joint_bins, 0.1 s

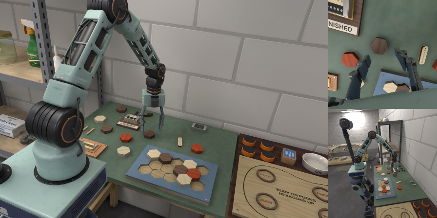R joints 3 36 -9 105 8 41 -47, 507 -85 54, -1 0 -100, 52 -85 0, 72. Torso joints 405. Base. Camera -383 -426 657, 84 27 -47, 35 -93 8

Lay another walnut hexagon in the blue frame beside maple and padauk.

128 130 129 125 128 129 127 133 128 128 128 128
